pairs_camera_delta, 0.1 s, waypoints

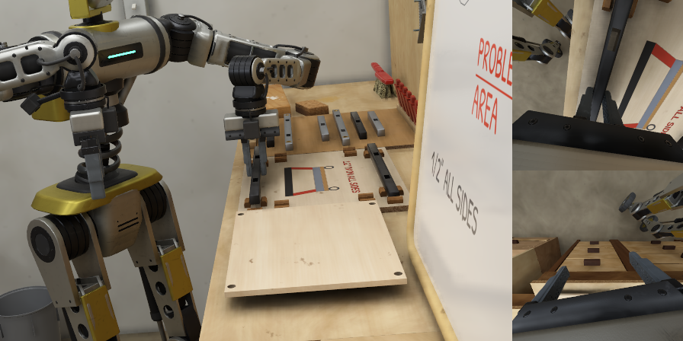R -254 16 1215, 9 95 29, -20 -27 94, 110. L 1 -2 1591, 10 95 28, 100 -9 -5, 19. Base. Camera 492, -10 -95 -28

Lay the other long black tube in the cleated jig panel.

R: position x=+0 y=-1 z=+0 | L: position x=-1 y=+6 z=+2 rotation rx=+0.1 ry=+0.4 rz=+0.0 grip=-19 | base forward=+0 left=+0 turn_left=+0.0
